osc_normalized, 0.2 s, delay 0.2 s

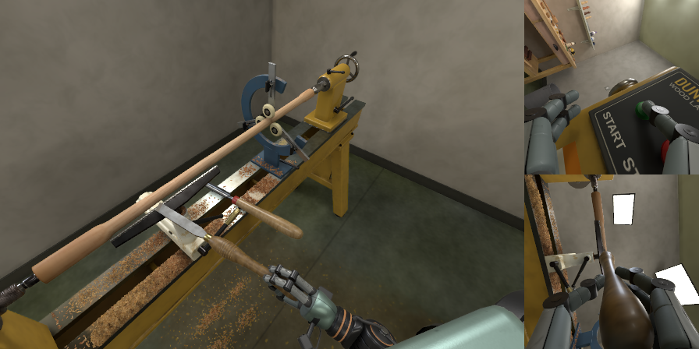R 318 -106 1115, 74 66 16, -8 -15 99, 13, tips 0 -16 144, 12 13 145, -12 15 145. L 81 683 1055, 13 95 28, 37 -31 88, 88, tips 0 52 145, 12 -53 146, -12 -52 147. Base. Head -17 46. Camera 120 -26 1659, 67 -20 -72, -29 -96 0

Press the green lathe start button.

[0.000, 0.000, 0.000, 0.000, 0.000, 0.000, 0.99, 0.000, 0.000, 0.000, 0.000, 0.000, 0.000, 0.000, 0.000, 0.000, 0.000, 0.000, 0.000, 0.000, 0.000, 0.000, -0.46, 0.000, 0.006, 0.000, 0.000, 0.000, 0.000, 0.000, 0.000, 0.000, 0.001, 0.001, -0.001, 0.000, 0.000]
